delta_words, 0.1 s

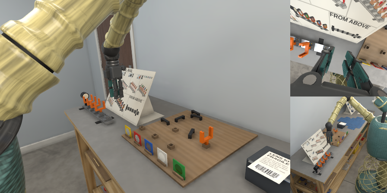R -170 252 897, -1 100 1, 59 1 -81, 36. Base. Camera 1284, -2 30 95, 100 8 0

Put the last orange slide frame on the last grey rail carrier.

R right 42 down 5 near 32 tipaway 0 B500500500
